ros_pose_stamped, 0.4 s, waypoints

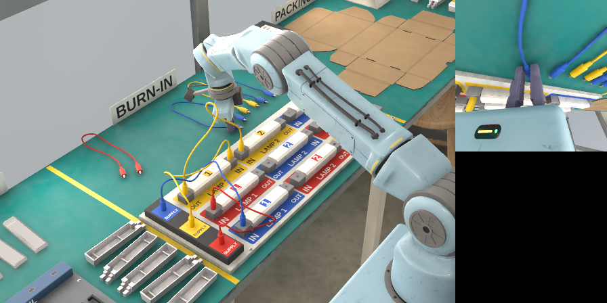R 697 -207 818, -14 -9 -99, 57 -82 -1, 10. Base. Camera -180 797 1750, 53 -59 -61, -77 -64 -4
pose: {position: {x: 0.6969, y: -0.2068, z: 0.8175}, orientation: {x: 0.951, y: 0.298, z: -0.081, w: 0.021}}
gripper: {position: 0.0103}
base: {forward: 0.0000, left: 0.0000, turn_left: 0.000}

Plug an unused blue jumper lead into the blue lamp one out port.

pose: {position: {x: 0.6886, y: -0.1992, z: 0.8160}, orientation: {x: 0.903, y: 0.422, z: -0.078, w: 0.034}}
gripper: {position: 0.0000}
